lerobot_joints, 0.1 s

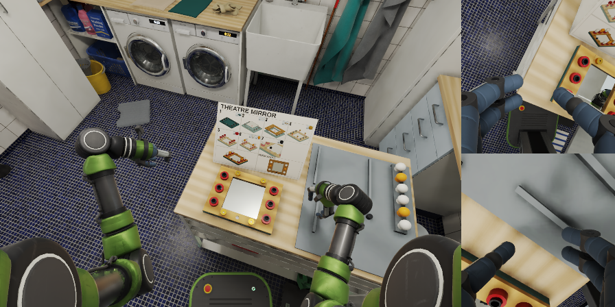R joints 29 -11 104 34 -70 121, 415 -338 96, -1 0 -100, -90 -43 0, 50, tips 0 -34 145, 12 33 147, -12 33 147. L joints 21 5 114 59 -109 94, 510 250 286, 28 -19 -94, 5 -98 21, 32, tips 0 25 146, 12 -24 147, -12 -24 146. Torso joints 815. Base. Head 0 57. Camera 102 0 967, 54 0 -84, 0 -100 0
{"right_j1.pos": 28.8, "right_j2.pos": -11.1, "right_j3.pos": 103.9, "right_j4.pos": 33.5, "right_j5.pos": -70.3, "right_j6.pos": 120.9, "right_grip.pos": 39, "right_thumb_x.pos": 0.0, "right_thumb_y.pos": -33.7, "right_thumb_z.pos": 145.3, "right_index_x.pos": 11.5, "right_index_y.pos": 33.2, "right_index_z.pos": 146.8, "right_middle_x.pos": -11.5, "right_middle_y.pos": 32.7, "right_middle_z.pos": 146.8, "left_j1.pos": 21.2, "left_j2.pos": 5.0, "left_j3.pos": 114.5, "left_j4.pos": 59.1, "left_j5.pos": -109.0, "left_j6.pos": 93.8, "left_grip.pos": 25, "left_thumb_x.pos": 0.0, "left_thumb_y.pos": 24.9, "left_thumb_z.pos": 145.8, "left_index_x.pos": 11.5, "left_index_y.pos": -24.2, "left_index_z.pos": 146.8, "left_middle_x.pos": -11.5, "left_middle_y.pos": -23.9, "left_middle_z.pos": 146.4, "t1.pos": 814.8, "forward.pos": 0.0, "left.pos": 0.0, "turn_left.pos": 0.0, "pan.pos": 0.1, "tilt.pos": 57.3}

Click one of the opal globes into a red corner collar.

{"right_j1.pos": 40.0, "right_j2.pos": -6.8, "right_j3.pos": 100.2, "right_j4.pos": 36.1, "right_j5.pos": -76.7, "right_j6.pos": 112.3, "right_grip.pos": 39, "right_thumb_x.pos": 0.0, "right_thumb_y.pos": -34.3, "right_thumb_z.pos": 145.3, "right_index_x.pos": 11.5, "right_index_y.pos": 33.3, "right_index_z.pos": 146.8, "right_middle_x.pos": -11.5, "right_middle_y.pos": 32.9, "right_middle_z.pos": 146.7, "left_j1.pos": 21.2, "left_j2.pos": 5.0, "left_j3.pos": 114.5, "left_j4.pos": 59.0, "left_j5.pos": -109.0, "left_j6.pos": 93.8, "left_grip.pos": 25, "left_thumb_x.pos": 0.0, "left_thumb_y.pos": 24.8, "left_thumb_z.pos": 145.9, "left_index_x.pos": 11.5, "left_index_y.pos": -24.3, "left_index_z.pos": 146.7, "left_middle_x.pos": -11.5, "left_middle_y.pos": -24.3, "left_middle_z.pos": 146.5, "t1.pos": 814.8, "forward.pos": 0.0, "left.pos": 0.0, "turn_left.pos": 0.0, "pan.pos": 0.0, "tilt.pos": 57.3}
